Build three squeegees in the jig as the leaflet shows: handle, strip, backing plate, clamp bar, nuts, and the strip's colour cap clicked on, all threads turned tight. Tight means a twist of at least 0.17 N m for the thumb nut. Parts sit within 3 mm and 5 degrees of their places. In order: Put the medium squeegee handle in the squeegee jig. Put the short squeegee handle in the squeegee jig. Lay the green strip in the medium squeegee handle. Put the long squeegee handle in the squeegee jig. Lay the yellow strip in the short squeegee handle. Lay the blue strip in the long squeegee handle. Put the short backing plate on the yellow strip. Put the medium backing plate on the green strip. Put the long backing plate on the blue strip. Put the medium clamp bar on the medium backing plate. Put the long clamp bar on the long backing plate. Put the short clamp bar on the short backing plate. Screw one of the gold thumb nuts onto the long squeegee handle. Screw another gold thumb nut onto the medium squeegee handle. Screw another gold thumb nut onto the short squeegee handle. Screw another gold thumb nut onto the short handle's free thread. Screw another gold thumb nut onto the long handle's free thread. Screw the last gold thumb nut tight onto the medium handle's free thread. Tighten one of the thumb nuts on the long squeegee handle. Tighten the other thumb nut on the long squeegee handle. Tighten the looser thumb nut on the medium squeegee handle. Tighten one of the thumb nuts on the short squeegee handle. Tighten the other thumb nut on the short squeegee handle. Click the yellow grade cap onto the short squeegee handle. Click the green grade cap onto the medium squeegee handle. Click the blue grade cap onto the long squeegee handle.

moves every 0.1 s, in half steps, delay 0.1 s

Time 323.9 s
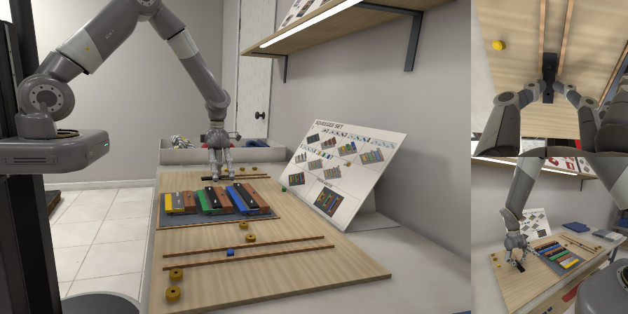C513 R482574496500600500530500405012t500481676i530625657m500516678r470622659e426431460

hold
Rt500505500m500496500r500502498
Rt500506500
Rm500495500
Rt500506500m500495500
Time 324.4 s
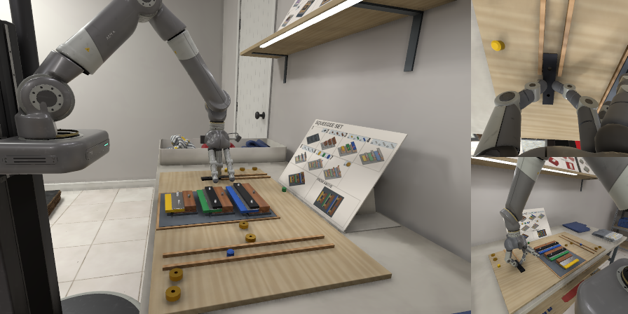C513 R482574496500600500530500405007t500484676i530625657m500514678r470622660e426431460

Rt500506500m500500499
Rt500502499i500499501m500495498
Rt500505497i500494505m500491496r500499500
Rt500506496i500493506m500487495r500495504
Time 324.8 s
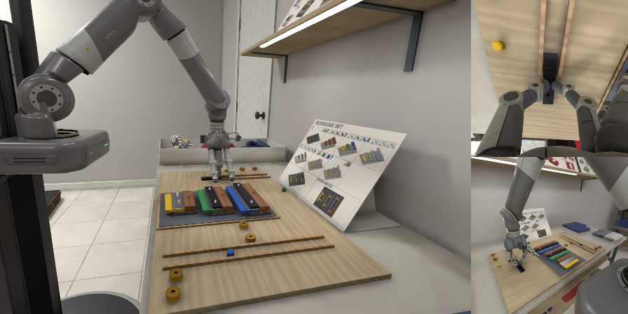C513 R482574496500600500530500405003t500488676i530624657m500514678r470621660e426431460

Ri500492506r500493506
Ri500492506r500494504
Ri500492506r500496503
Ri500492505r500496503
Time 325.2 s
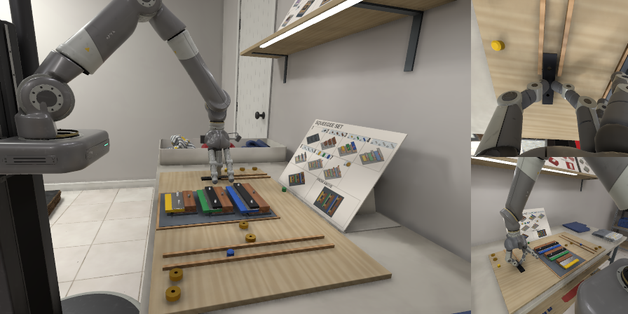C513 R482574496500600500530500405003t500487676i530615665m500513678r470611668e426431460

R500502500i500492505r500494504
Ri500492505r500497502
Ri500492505
R500500500i500492505r500499500
